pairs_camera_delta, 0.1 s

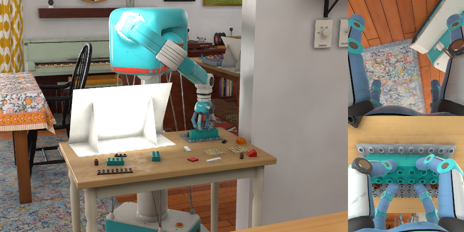R 132 56 2141, 0 97 23, -90 -9 42, 39, tips 0 -26 121, 28 0 122, 0 27 122, -26 0 122. L -95 209 2861, 5 98 17, 80 6 -59, 126, tips 0 73 123, 73 0 123, 0 -73 123, -73 0 123. Base. Camera 1339, 0 -97 -23

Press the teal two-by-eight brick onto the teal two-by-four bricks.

R: position x=-1 y=-1 z=-1 rotation rx=+0.1 ry=-0.1 rz=+0.3 grip=-15 thumb thumb_x=+0 thumb_y=+9 thumb_z=-2 index index_x=-17 index_y=+0 index_z=-8 middle middle_x=+0 middle_y=-16 middle_z=-6 ring ring_x=+17 ring_y=+0 ring_z=-7 | L: position x=+0 y=+0 z=+0 rotation rx=+0.0 ry=+0.0 rz=+0.1 | base forward=+0 left=+0 turn_left=+0.0
